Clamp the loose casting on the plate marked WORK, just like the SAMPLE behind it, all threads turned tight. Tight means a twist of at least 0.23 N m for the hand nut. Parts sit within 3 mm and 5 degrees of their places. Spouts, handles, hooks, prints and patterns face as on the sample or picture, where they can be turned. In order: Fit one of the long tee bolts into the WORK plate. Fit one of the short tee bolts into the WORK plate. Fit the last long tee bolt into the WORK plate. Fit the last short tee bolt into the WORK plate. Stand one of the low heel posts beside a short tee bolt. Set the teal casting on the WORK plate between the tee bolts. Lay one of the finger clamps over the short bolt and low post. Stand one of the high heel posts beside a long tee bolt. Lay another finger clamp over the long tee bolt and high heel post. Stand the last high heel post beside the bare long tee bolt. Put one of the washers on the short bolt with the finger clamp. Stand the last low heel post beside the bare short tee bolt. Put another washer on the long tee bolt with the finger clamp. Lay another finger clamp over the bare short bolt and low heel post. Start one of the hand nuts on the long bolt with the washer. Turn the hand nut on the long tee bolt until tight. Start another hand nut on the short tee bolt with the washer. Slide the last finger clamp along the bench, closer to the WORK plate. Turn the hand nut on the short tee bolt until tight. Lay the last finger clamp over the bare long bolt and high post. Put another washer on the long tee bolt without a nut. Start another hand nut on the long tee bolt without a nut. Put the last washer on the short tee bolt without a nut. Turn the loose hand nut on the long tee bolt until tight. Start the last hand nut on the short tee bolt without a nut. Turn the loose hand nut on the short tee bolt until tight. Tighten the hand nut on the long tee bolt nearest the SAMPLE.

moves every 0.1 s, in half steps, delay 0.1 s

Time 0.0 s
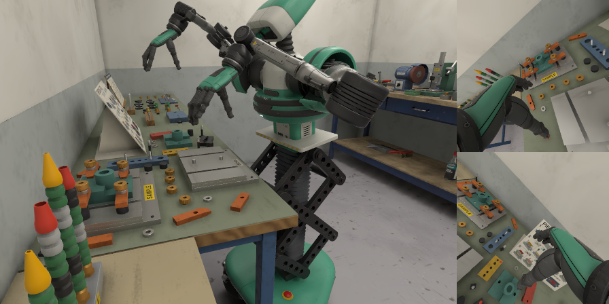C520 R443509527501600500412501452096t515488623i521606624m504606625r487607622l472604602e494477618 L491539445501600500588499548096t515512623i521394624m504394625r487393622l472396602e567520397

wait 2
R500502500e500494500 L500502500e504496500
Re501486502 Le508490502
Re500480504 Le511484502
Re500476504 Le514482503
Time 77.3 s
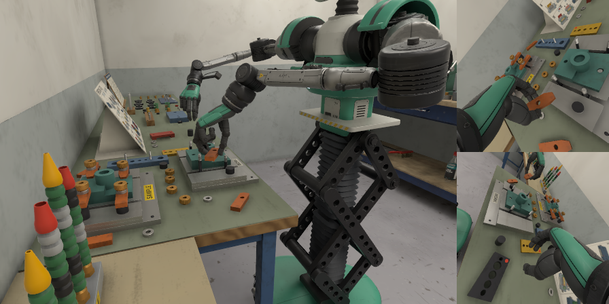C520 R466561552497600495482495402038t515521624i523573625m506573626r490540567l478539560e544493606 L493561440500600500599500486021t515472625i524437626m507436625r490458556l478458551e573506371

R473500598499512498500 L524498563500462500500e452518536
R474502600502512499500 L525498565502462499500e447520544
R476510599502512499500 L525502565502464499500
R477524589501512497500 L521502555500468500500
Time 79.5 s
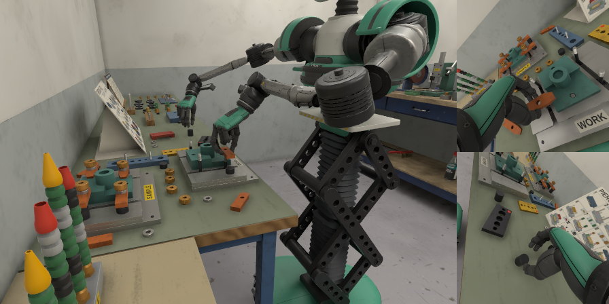C520 R457577585499600495464495407038t515521624i523573625m506573626r490540567l478539560e540500603 L501569461500600501595500531021t515472625i523437626m507436625r490458556l478458551e557518388

L500510500
R502502499 L500512500
R502518499 L500514500
R502534499501500502500 L502516499
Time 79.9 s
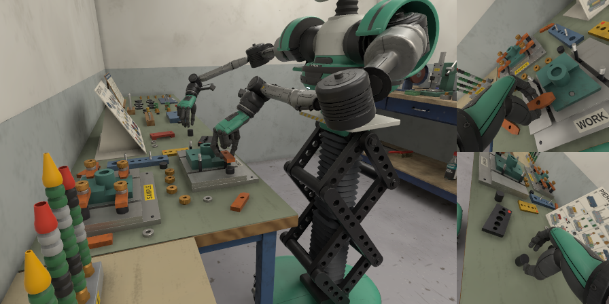C520 R457578585499600495464495407038t515521624i523573625m506573626r490540567l478539560e540500603 L501572461500600502595500531021t515472625i523437626m507436625r490458556l478458551e558519388

R502536499 L502518499
R502526499 L502516499
R501516502 L500512500
R501510502 L500508500t502485496i499508497m499507497
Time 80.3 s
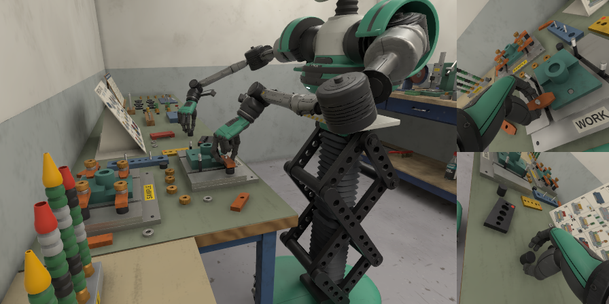C520 R458585585498600495464495407038t515521624i523573625m506573626r490540567l478539560e538503602 L501576460500600501595500531021t515472625i523437626m507436625r490458556l478458551e558520388

R500506500 L502504499t501495499i500503499m500502499
L502502499t500501500i500499500m500499500
Lt500501500i500499500m500499500
Lt500501500i500498500m500498500
Lt500502500i500498500m500498500
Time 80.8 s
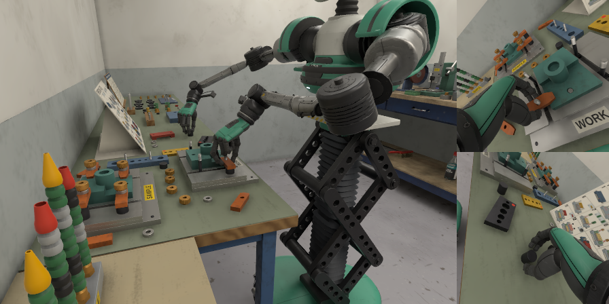C520 R457586585498600495464495407038t515521624i523573625m506573626r490540567l478539560e538504601 L501577460500600502595500531025t515475625i524434626m507434625r490458556l478458551e559521388

Lt500505500i499493500m500495500r500501502l500501501
Li500493500m500494500r500503503
Lt500502500i500495500r500501506l500501504
Rt500506500i500496500m500494500 Li500499500r500501504
R500500500502500499500 Lr500500503l501501506
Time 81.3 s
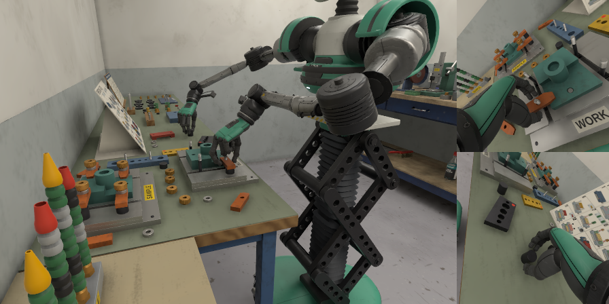C520 R457586585498600495464495407038t515521624i523573625m506573626r490540567l478539560e538504601 L501577460500600502595500531036t515479625i524428626m507429625r490460559l478460552e559521388

Ri500496500m500494500 Lr500500502l501500503
Rt500505500i500496500m500494500 Lr500500502l500500503
Rt500499500i500496501m500494500 Lr500500502l500500502
Ri500496500m500497499 Lr500500502l500501502
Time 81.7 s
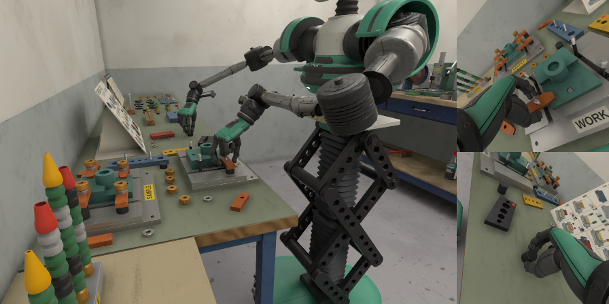C520 R457586585499600496464496407025t515527625i523568625m506565626r490540567l478539560e538504601 L501577460500600502595500531035t515479625i523428626m507428625r490460563l478460558e559521388

Ri500495500m500500499 Lr500500502
Ri500494500
Rt500502500i500499500m500499500
Rt500507499i500499499m500497499r500500499l501500499
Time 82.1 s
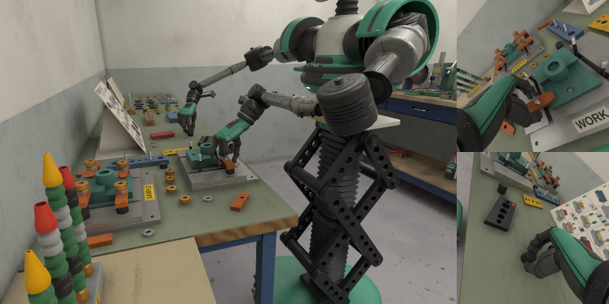C520 R457586585499600496464496407025t515524625i524563626m506564625r490540567l478539560e538504601 L501577460500600502595500531035t515479625i523428626m507428625r490460565l478461559e559521388

Rt500509498i500498499m500496499r500500497l501500497
Rt500507499
R500494500t501507499i499496499r500500497l500500497 L500494500
R502480499t501507498m500496498r500500497l500500497 L500480500e495488496
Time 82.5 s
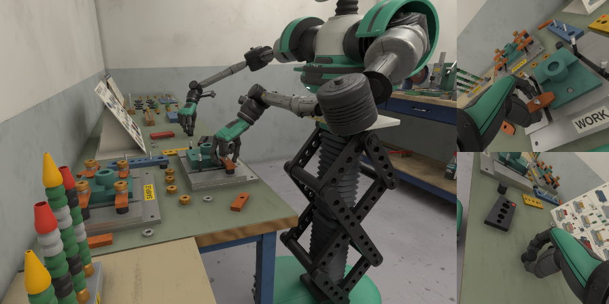C520 R457586585499600496464496407022t515526625i524564626m506563625r490540564l479539557e538503601 L501577460500600501595500531035t515479625i523428626m507428625r490460565l478461559e559521388

R499458498t501508498r500500497 L501464497e494480494
R499436498m500496499r500500497l501501498 L503448493e496476491
R503418493t500509498i499495498m500496499r500500497l501501498 L505440482502504499500t500501500i500499500m500499500
R505406482t500510497l500501498 L510444456500516500500
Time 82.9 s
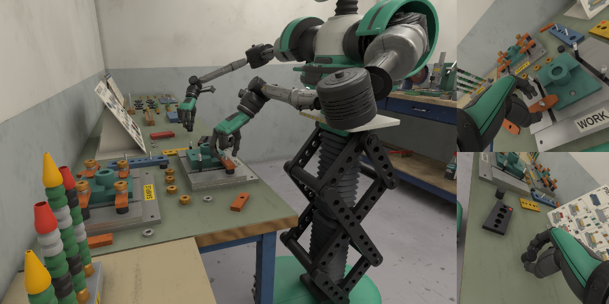C520 R457576585499600496464496407022t516526624i524564626m506563625r490540560l479540554e541498604 L501568459500600502595500531036t515479625i523428626m507428625r490460565l478461559e558516386

R507408462t500511497i499494498m500495498r500501498l500501498 L515458431500526500500
R512426433r500501498 L519476419500532500500
R518452410l500501499 L520490416500534500500
R519476400r500501499l500501499 L518498417499536498500e593464442
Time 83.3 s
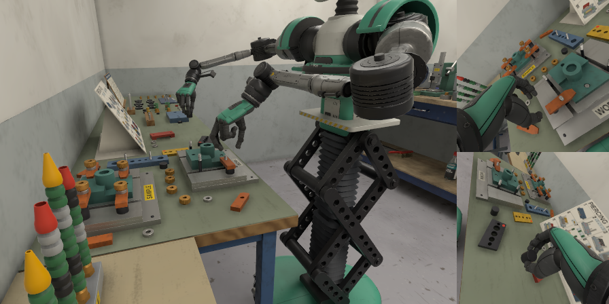C520 R459559574498600496464496407021t515527624i523563625m506563625r490541558l479541552e546492607 L504561445500600502599500511037t515479625i523427626m507427625r490460565l478461559e575509370

R519492397 L518504417499536498500e596460450
R519498397 L517514420499536498500
R518500395t501511498r499501499 L516528425500536500500
R520500394 L512548442498536501500
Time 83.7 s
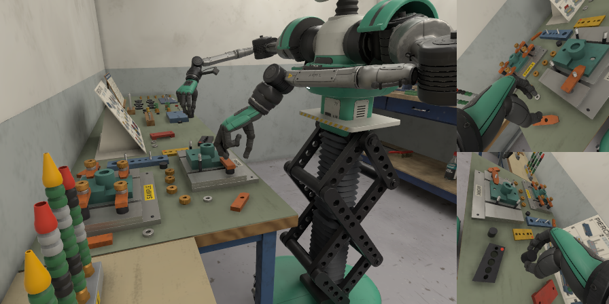C520 R463557552499600496464496407021t515527624i523563625m506563625r490542557l478542551e545492606 L508563427501600501599499484037t515479625i523427626m507427625r490460565l478461559e594502362

R520500394500500500500 L508560461498532501500
R518498395 L504556483500526500500
R518498395 L501542497500518500500
R520498394 L501528502500510500500
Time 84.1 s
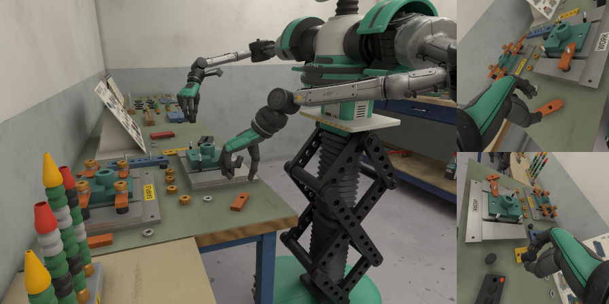C520 R467557529499600496464496407021t515527624i523563625m506563625r490542556l478542551e539497603 L510574420501600501593500463037t515479625i523427626m507427625r490460565l478461559e598504362

R520498394e457526471 L500514500
R520498394e453524464 L500508500
R521498396
R521500396
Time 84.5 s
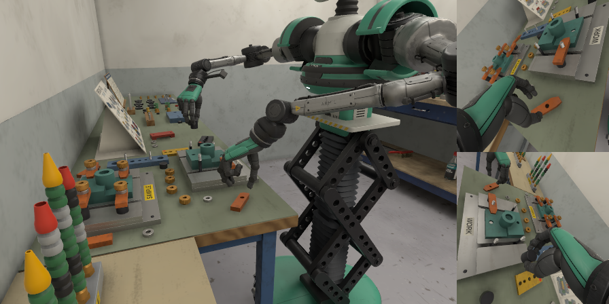C520 R472557505499600496464496407021t515527624i523563625m506563625r490542556l478542551e529504595 L510577420501600501592500461037t515479625i523427626m507427625r490460565l478461559e597504362

R520500394
R520498394
R518498395
R519498397
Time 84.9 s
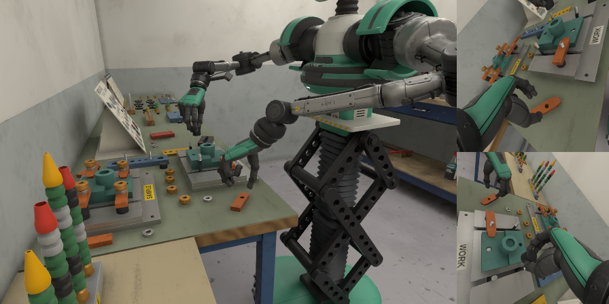C520 R476558482499600496464496407021t515527624i523563625m506563625r490542556l478542551e518511581 L510578421501600501592500461037t515479625i523427626m507427625r490460565l478461559e597504362

R521500396e456518421
R520500394
R520508399
R519528404
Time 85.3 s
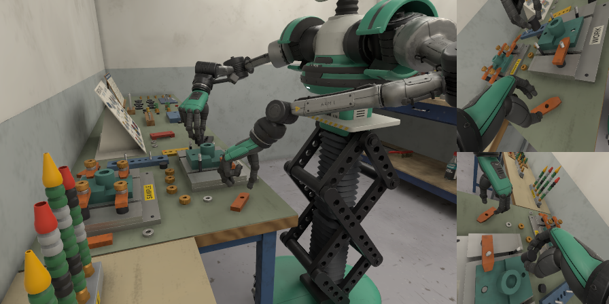C520 R480558459499600496464496407021t515527624i523563625m506563625r490542556l478542551e510516563 L510578420501600501592500461037t515479625i523427626m507427625r490460565l478461559e597504362

R515544424
R510550460
R502544489
R499532503
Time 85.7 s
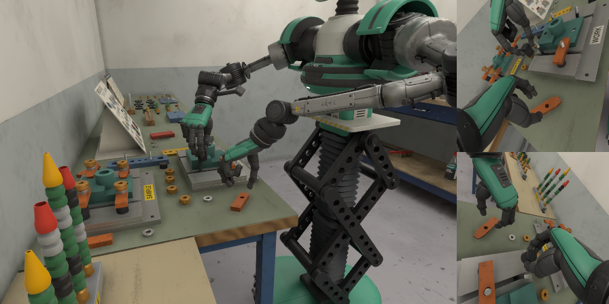C520 R483566446499600496464496407021t515527624i523563625m506563625r490542556l478542551e509520554 L510578420501600501592500461037t515479625i523427626m507427625r490460565l478461559e597504362

R499518503
R501508502
hold
R500500500
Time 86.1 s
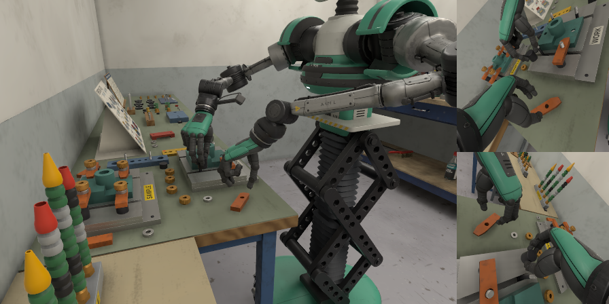C520 R483571446499600496464496407021t515527624i523563625m506563625r490542556l478542551e510522554 L510577421501600501592500461037t515479625i523427626m507427625r490460565l478461559e597504362

hold
hold
L503514501
Ri500495499r500501499 L503528501
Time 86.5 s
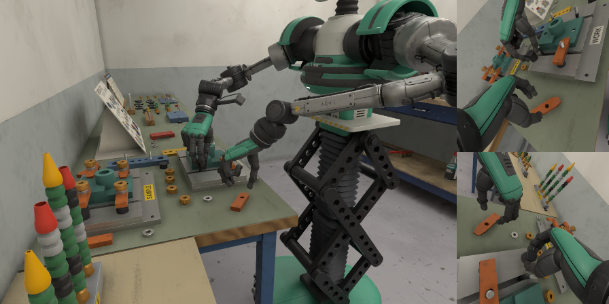C520 R483571446499600496464496407021t515527624i523563625m506563625r490542556l478542551e510522553 L510579420501600501592500461037t515479625i523427626m507427625r490460565l478461559e597505362

R501504502 L500536500
R502510503 L500538500497500499500
R502518503497502499500 L501532502
R501522502 L500524500t500496500i500504500m500503500
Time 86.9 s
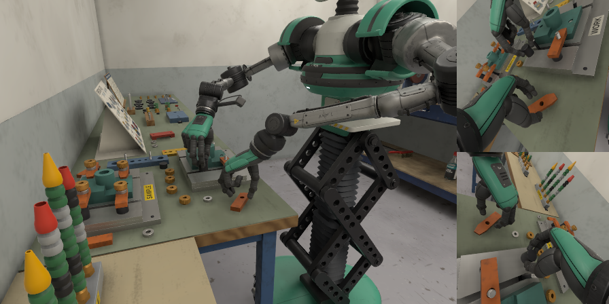C520 R483574447499600495463495407021t515527624i524563625m506563625r490543556l478542551e511523554 L510586420501600500592499461037t515479625i523427626m507427625r490460565l478461559e595508363

R501520502500500500500 L500516500t500493500i500506500m500505500
R500516500e499500498 L500510500m500505500
R500510500 L500506500t500497499m500501499
R500506500t500508498i499496499m500496498 Lt501492498i500504499m500503499r500500499l501500499
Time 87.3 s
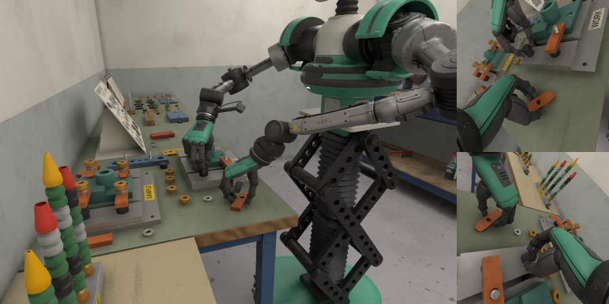C520 R483578447499600495463495407021t515527624i524563625m506563625r490543556l478542551e511524554 L510589420501600500592499461026t515474625i523433626m507432625r490460565l478461559e595509364

R500504500t500503500i500499500m500499500 L502502499t501487496i499507498m499505498r500500497l501500497
Rt500499500i500501500m500501500 Lt501482495i499510497m499508498
Rt500499500i500501500m500501500 Lr500500497l501500497
Rt500498500i500502500m500502500 Li499510497m500507498r500500497l501500498
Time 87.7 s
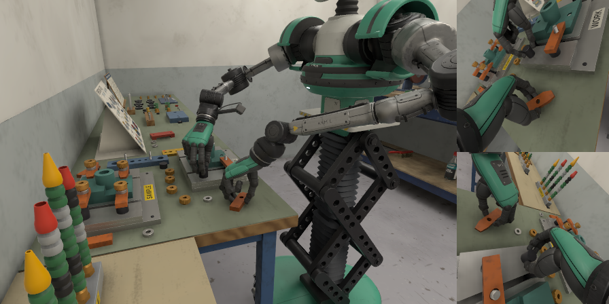C520 R483578447499600495463495407024t515525625i524565626m506564625r490543556l478542551e511524554 L510589420501600500592499461021t515470624i523434625m506434624r491460562l479461556e595509364

Rt500498500i500502500m500502500 Lt502484495l500500498
Rt500495500i500506500m500507500r500499501l500499501 Lr500500497l500500498
Rt500497500r500499502l500500503 Ll500500498
Rr500498506l501498505
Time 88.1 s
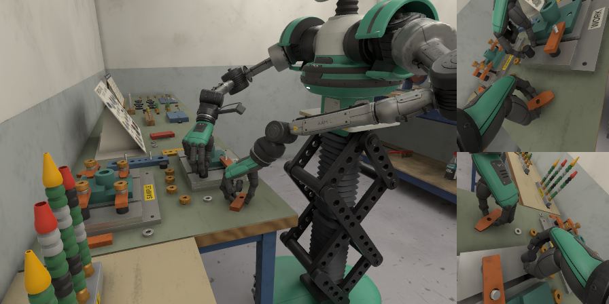C520 R483578447499600495463495407032t515522625i524569626m506569625r490542556l478541551e511524554 L510589420501600500592499461021t515470624i524434625m506434624r491460559l479461554e595509364

R500500500i499502500r500499504l500499503 Lr499499498l500499498
R500494500l501498505 L500494500
R501480502r500498503 L500482500
R501460502r500498503 L498462501500502500500r500499499l500499499
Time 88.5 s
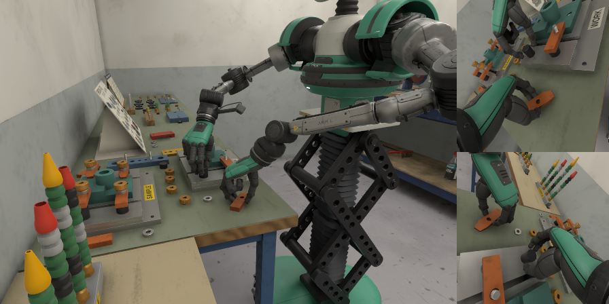C520 R483577447499600495463495407036t515521625i524572626m506572625r490540562l479539558e511524554 L510588420501600500592499461021t515470624i524434625m506434625r490459557l479460552e595509363

R502444506r500499503l500500502 L501444502e505470492
R501436523t500499500i500501500m500502500 L499428503500496500500e507470493
R500438552 L494416509500486500500r500498499l500499499e504478495
R502452580r500501501 L484414520500476500500e487484499
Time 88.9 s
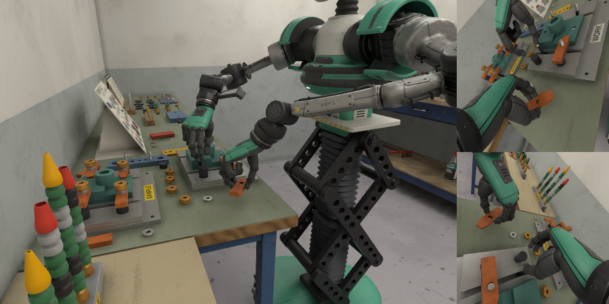C520 R483564452499600495463495407037t515521625i524573626m506573625r490539565l478539560e510518560 L509574421501600500593499464021t515470624i524434625m506434625r490458556l478459551e597503362

R501476597r500501501 L472424535500470500500
R501492604r500501501 L459440550500466500500
R501498604 L449462561500464500500
R501500604 L444482567500464500500
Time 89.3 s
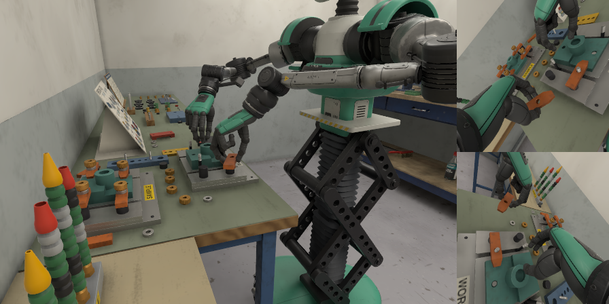C520 R483560474498600495463495407038t515520625i524573626m506574625r490540566l478539560e518513579 L501561431501600500599499488021t515470624i524434625m506434625r490457556l478458550e584504365

R501502604 L443492570498466501500
R501502604 L443496570498466501500e401518564
R502500603 L443496570500464500500e406514572
R502500603 L449496564500468500500e420510571
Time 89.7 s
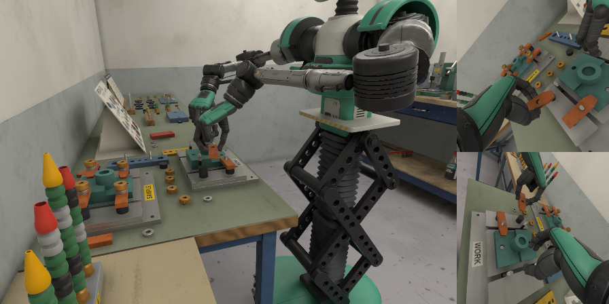C520 R483560494498600495463495407038t515520625i524573626m506574625r490540566l478539560e527507592 L490560444502600500599498511021t515470624i524434625m506434625r490457556l478458550e567508375

R501500604 L460498549498476501500e441508560
R502500603 L472498535499484503500e463506543
R501506602 L484498520501492502500e480502525
R501522594 L492498510
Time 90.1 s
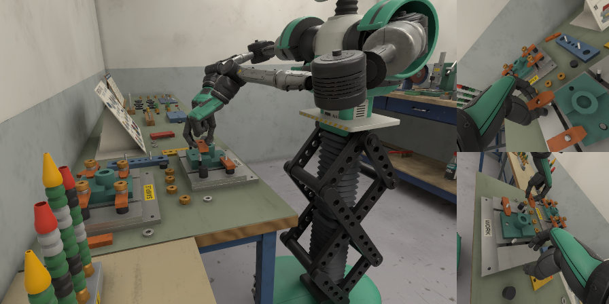C520 R484561519498600495463495407038t515520625i524573626m506574625r490540566l478539560e545493606 L482560454501600500596499528021t515470624i524434625m506434625r490457556l478458550e553510389

R502546580 L495498503
R502560558
R500558529
R500546507500498500500
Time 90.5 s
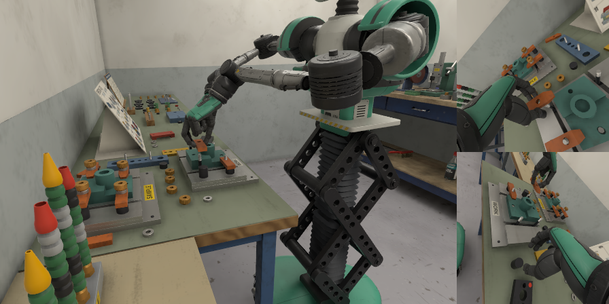C520 R484572532499600495463495407038t515520625i524573626m506574625r490540566l478539560e549491608 L481560455501600500596499528021t515470624i524434625m506434625r490457556l478458550e552510390

R502530499
R502516499
Lm500508497
R500502500 L501498502
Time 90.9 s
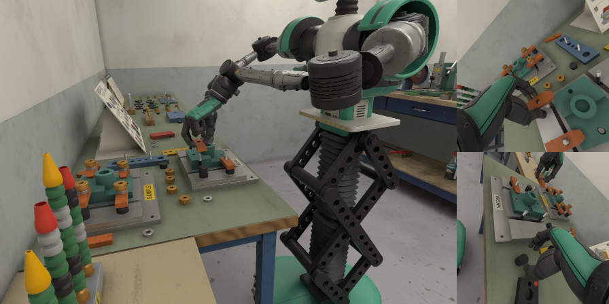C520 R484577532499600495464495407038t515520625i524573626m506574625r490540566l478539560e547492607 L481560454501600500596499528021t515470624i524434625m506434625r490457556l478458550e552510390

hold
hold
hold
L502508499502500499500
L502518499505500497500
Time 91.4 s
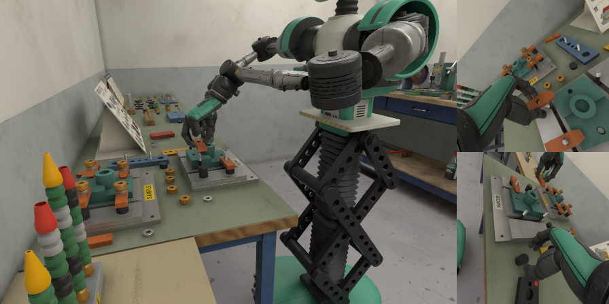C520 R484577532499600495464495407038t515520625i524573626m506574625r490540566l478539560e547493607 L481560455501600500596499528021t515470624i524434625m507434625r490457556l478458550e552510390

L501524497
L502524499
R502504499 L502520499
R502508499 L500512500
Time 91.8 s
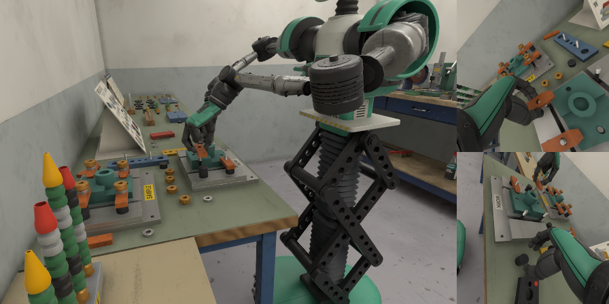C520 R484577532499600495464495407038t515520625i524573626m506574625r490540566l478539560e547493607 L481565454503600502596497528021t515470624i524434625m507434625r490457556l478458550e553512390

R502522499 L500510500
R500534500 L500512500
R500532500 L500514500
R500524500t500504500i500496500m500497500 L503516501
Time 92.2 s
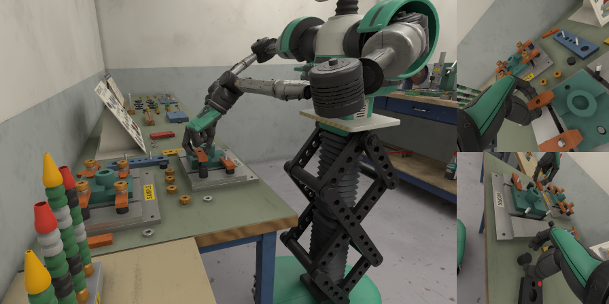C520 R484582532499600495464495407038t515520625i524573626m506574625r490540566l478539560e545495606 L481569454503600502596497528021t515470624i524434625m507434625r490457556l478458550e554514390

R502516499t500506500i500494500m500495500 L503516501
R502510499m500495500 L500516500
R500506500t500505499i500497499m500498499 L500512500
Rt501508498i500497499m500497499r500500497l501500497 L502508499t502488497i499507499m499506498
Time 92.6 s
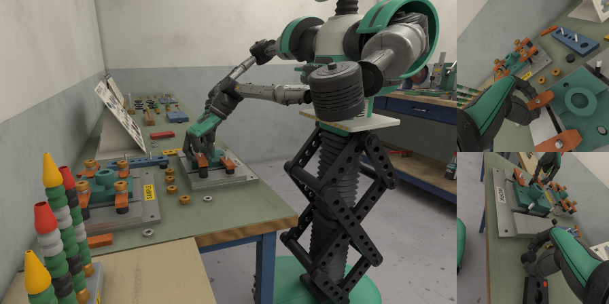C520 R484586532499600495464495407028t515525625i524567626m506569625r490540566l478539560e545497606 L481573454503600502596497528021t515470624i524434625m507434625r490457556l478458550e554516390

Rt501510498i500496499m500496499 L502504499t501496499i500502499m500502499
Rt501509498m500496499r500500497 L500502500t500501500i500499500m500499500
Rt500507498i499496499r500500497l501500497
Rt500507498i499494499m500496499 Lt500501500i500498500m500498500
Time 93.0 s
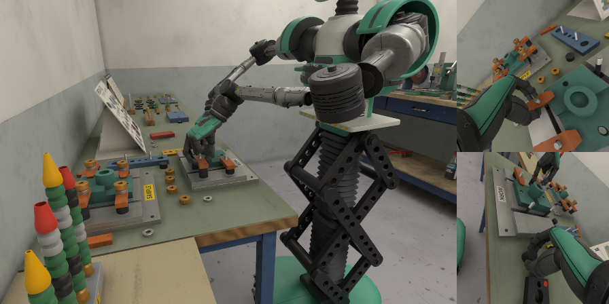C520 R484586532499600495464495407022t516530624i524566625m506567625r490540563l479539557e544497606 L481574454503600502596497528024t515472624i524433625m507433625r490457556l478458550e554516391

Rt500505499i499495499m500497499r500500497 Lt500502500i500498500m500497500
R500500500r500501497l500500498 Lt500504500i500496500m500496500
Rl500500498 Lt500503500i500497500m500498500
Rr500501498l500501498 Lt500503500m500499500r500502504l500502503
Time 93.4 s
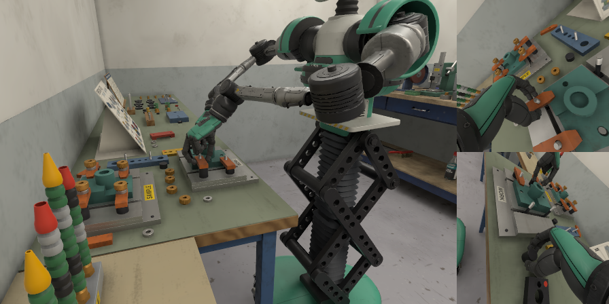C520 R484586532499600495464495407022t515529624i523566625m507566625r490541559l479539554e544497606 L481574454503600502596497528030t515475624i524430625m507430625r490457556l478458550e554516391

R502492499 L502494499t500502500r500501504l500501503
R502478499 L502482499t500502500m500499500r500502507l501502506
R500460500t501507498r499501499l500501499 L502468499500502500500l501501503e497480492
R500440500 L500456496r500500504
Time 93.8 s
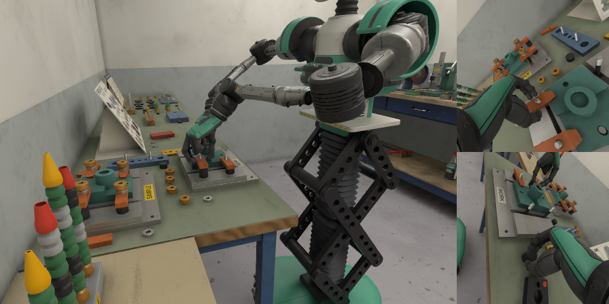C520 R484583532499600495464495407022t515529624i523565625m507566625r490541558l479540552e546495606 L482571454503600502596497528033t515477624i524429625m507429625r490459562l478460555e554514390

R497420495500502500500 L500452486500508500500i500499500r500500502l500500502
R492406484500506500500t501509498i500495499m500497499r500501499l500501499 L503456467498520501500r500500502
R481408467500508500500t501510498i500494499m500496499 L502468451499530503500
R469428444502510499500r500501499 L501484440499534503500r500500501l500500502
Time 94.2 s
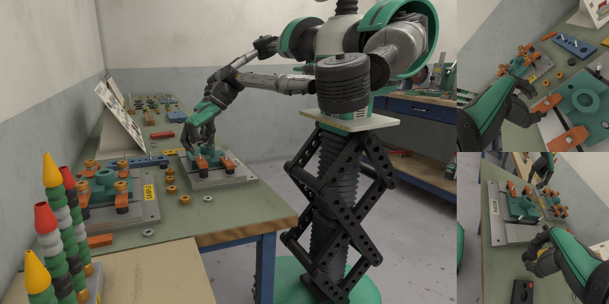C520 R482566530498600495461495408022t515529624i524565625m507566625r490542556l478542551e548490607 L482562450502600501598498517034t515478624i524428625m507428625r490459565l478461558e558509383

R456454424502510499500t501510498m499495499 L500494441499530503500
R446478413500510500500e426550460 L498500453498522501500
R445504412498512501500e424552449 L499500469498516501500
R450528418500512500500e431552445 L500500481
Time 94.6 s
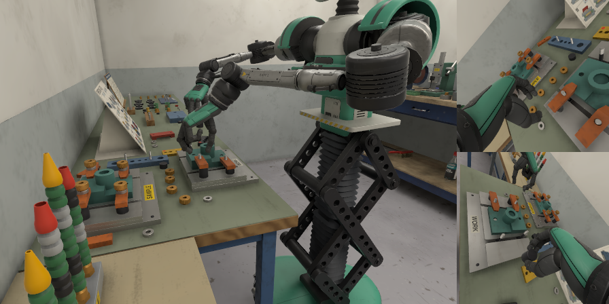C520 R472558513498600496454495411021t515529624i524565626m506566625r490543556l478542551e534501599 L482561438501600500600499497035t515478624i524428625m507428625r490459566l478461559e566507375

R464544437500510500500 L501498487500502500500
R481550467499508503500
R496546491 L501498497
R503532501t502510497i498493498
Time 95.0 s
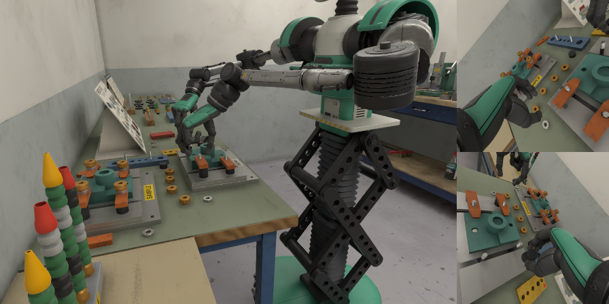C520 R466566502498600496449496414021t515529624i524565626m506566625r490543556l478542551e527507592 L482561436501600500600499495035t515478624i524428625m507428625r490459566l478461559e567507375

R501518502500502500500
R501508502
R500504500
L502500499
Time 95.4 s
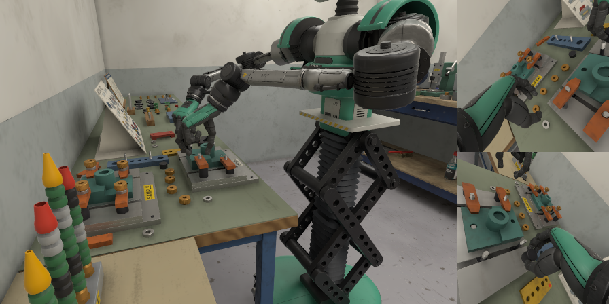C520 R466571502498600496447496415021t516529624i523565625m506565625r490543556l478542551e527509592 L482560436501600500600499495035t515478624i524428625m507428625r490459566l478461559e567507375

hold
hold
Lm500500501
Lt500503501i499496501m499503499
Lt500513502i498485502m498516489
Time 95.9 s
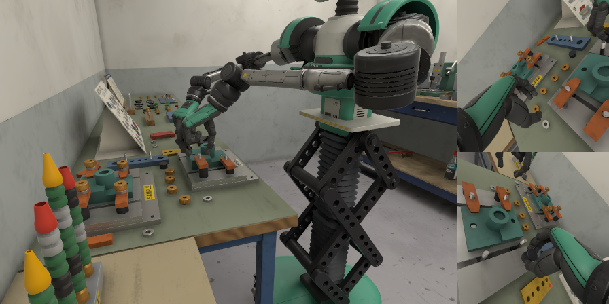C520 R466571502498600496448496415021t516529624i523565625m506565625r490543556l478542551e527509592 L482561436501600500600499495035t515478624i524427626m506429625r490459566l478461559e567507375

Lt500525501i496474501m499527470
Rt500510497 Lt500529498i495473497m500522459
Lt500522497i494483496m501511464
Li495493497m501503483
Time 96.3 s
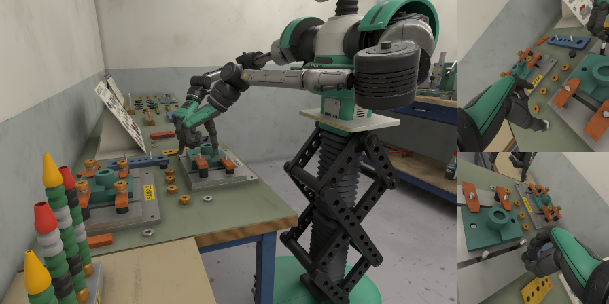C520 R466571502498600496448496415021t515529624i523565625m506565625r490543556l478542551e527509592 L482561436501600500600499495065t515508624i518399626m506456582r490459566l478461559e567507375

Lm501501494
Lm500499497
Lm500499497
R504504502
R505512504498500501500
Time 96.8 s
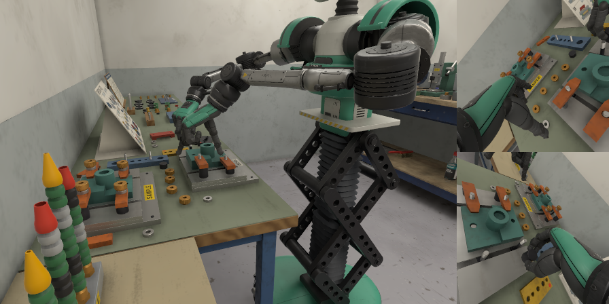C520 R466571502498600496448496415021t515529624i523565625m506565625r490543556l478542551e527509592 L482561436501600500600499495070t515512623i515398625m506456575r490459566l478461559e567507375

R504518502
R501522502
R500522500
R500518500
